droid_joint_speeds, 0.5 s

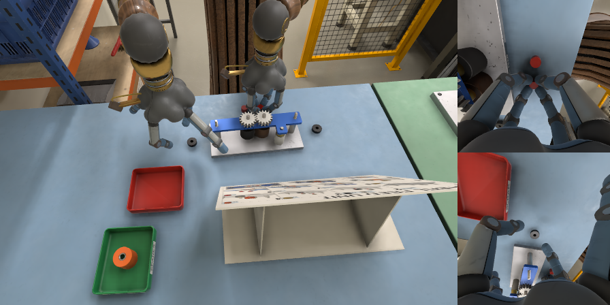R joints 83 23 -89 93 23 -93 -132, 558 -377 79, 0 0 -100, -76 65 0, 60, tips 0 -40 179, 146 0 158, 0 40 179, -146 0 157. L joints -10 11 -39 80 7 -88 86, 472 -109 20, 0 0 -100, -79 -62 0, 14, tips 0 17 179, 17 0 179, 0 -17 178, -17 0 178. Torso joints 663. Base. Camera 991 -313 630, -52 9 -85, 22 97 -3

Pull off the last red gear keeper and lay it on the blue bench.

[0.00, 0.00, 0.00, 0.00, 0.00, 0.00, 0.00, 0.69, 0.000, 0.000, 0.000, 0.000, 0.000, 0.000, 0.000, 0.000, 0.000, 0.000, 0.000, 0.000, 0.00, 0.00, 0.00, 0.01, 0.00, -0.01, 0.00, 0.88, 0.000, 0.038, 0.015, 0.050, -0.003, 0.023, -0.003, -0.048, 0.021, -0.046, -0.002, 0.021, 0.000, 0.000, 0.000, 0.000]
